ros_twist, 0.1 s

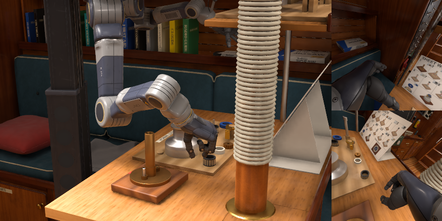R 368 -427 957, -8 24 -97, 96 28 -1, 9, tips 15 30 124, 15 64 126, 6 44 74, -10 40 66, -21 39 59. L 525 249 1155, 41 -58 -71, -82 -57 0, 96, tips 15 12 123, 21 -106 124, 4 -106 125, -13 -107 122, -28 -104 102. Base. Camera 376 -1602 1440, -8 95 -29, 100 8 -1

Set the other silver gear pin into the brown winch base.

right_twist: {linear: {x: 0.098, y: 0.256, z: -0.013}, angular: {x: 0.19, y: 0.08, z: 0.41}}
right_gripper: {position: 0.009}
right_thumb: {thumb_x: 0.000, thumb_y: 0.000, thumb_z: 0.000}
right_index: {index_x: 0.000, index_y: 0.000, index_z: 0.000}
right_middle: {middle_x: 0.000, middle_y: 0.000, middle_z: 0.000}
right_ring: {ring_x: 0.000, ring_y: 0.000, ring_z: 0.000}
right_little: {little_x: 0.000, little_y: 0.000, little_z: 0.000}
left_twist: {linear: {x: 0.000, y: 0.000, z: 0.000}, angular: {x: 0.00, y: 0.00, z: 0.00}}
left_gripper: {position: 0.096}
left_thumb: {thumb_x: 0.000, thumb_y: 0.000, thumb_z: 0.000}
left_index: {index_x: 0.000, index_y: 0.000, index_z: 0.000}
left_middle: {middle_x: 0.000, middle_y: 0.000, middle_z: 0.000}
left_ring: {ring_x: 0.000, ring_y: 0.000, ring_z: 0.000}
left_little: {little_x: 0.000, little_y: 0.000, little_z: 0.000}
cmd_vel: {linear: {x: 0.000, y: 0.000}, angular: {z: 0.00}}
